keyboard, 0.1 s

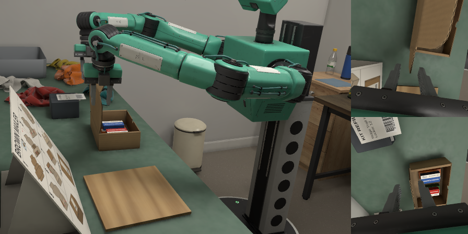R -304 378 1378, 6 98 -20, 94 1 33, 36. L -206 378 1099, -8 98 20, 95 1 32, 36. Base. Camera 1395, 3 35 94, 100 -8 0

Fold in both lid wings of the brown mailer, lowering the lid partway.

R> d1 f7 s1 L> f7 w2
